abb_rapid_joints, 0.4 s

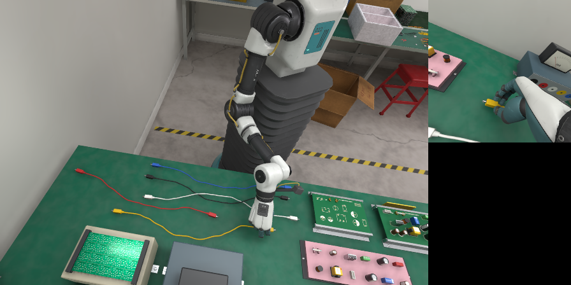R joints 1 13 91 -5 -59 54, 465 -349 50, 14 19 -97, 72 -69 -3, 6, tips 13 38 124, 24 59 126, 6 58 125, -10 40 60, -21 40 54. Torso joints 417. Base. Camera 588 -691 870, -53 33 -78, 44 90 8
MoveAbsJ [1.5,13.2,91.1,-5.2,-58.8,53.5], vmax, fine, tool0;
g_MoveTo 5.7;
Set_thumb [13.3,37.7,123.8];
Set_index [24.5,58.8,126.0];
Set_middle [5.5,58.0,124.5];
Set_ring [-9.8,40.0,60.1];
Set_little [-21.0,39.7,54.1];
Set_torso [417.0];
Set_base [0.0,0.0,0.0];

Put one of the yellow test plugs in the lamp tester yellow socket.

MoveAbsJ [-1.6,16.9,96.1,-8.3,-69.1,72.2], vmax, fine, tool0;
g_MoveTo 0.0;
Set_thumb [16.6,54.2,118.7];
Set_index [22.4,47.6,122.2];
Set_middle [5.8,50.6,122.2];
Set_ring [-9.8,41.0,57.3];
Set_little [-21.0,40.2,52.1];
Set_base [-0.1,0.0,0.0];
